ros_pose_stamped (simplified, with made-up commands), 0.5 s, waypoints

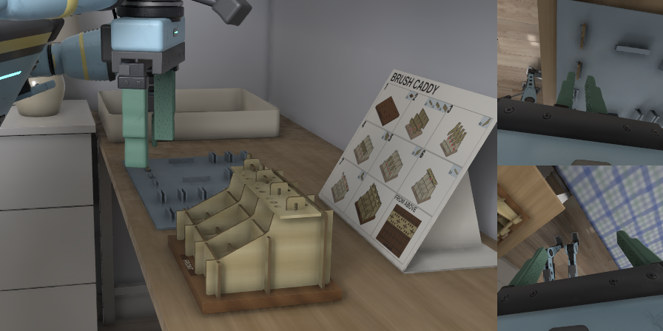R 462 -276 1042, 0 1 -100, 1 -100 -1, 110. L 225 662 832, -1 0 -100, 96 28 -1, 18. Base. Camera 637 -994 1200, -10 96 -24, 99 11 2
right_pose: {position: {x: 0.4620, y: -0.2759, z: 1.0416}, orientation: {x: -1.000, y: -0.005, z: 0.002, w: 0.003}}
right_gripper: {position: 0.1100}
left_pose: {position: {x: 0.2247, y: 0.6616, z: 0.8323}, orientation: {x: -0.599, y: -0.801, z: 0.003, w: 0.005}}
left_gripper: {position: 0.0178}
base: {forward: 0.0000, left: 0.0000, turn_left: 0.000}

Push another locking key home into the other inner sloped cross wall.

right_pose: {position: {x: 0.4621, y: -0.2760, z: 1.0415}, orientation: {x: -1.000, y: -0.005, z: 0.002, w: 0.003}}
left_pose: {position: {x: 0.2223, y: 0.6650, z: 0.8142}, orientation: {x: -0.559, y: -0.829, z: 0.002, w: 0.005}}
base: {forward: -0.0002, left: -0.0002, turn_left: 0.000}
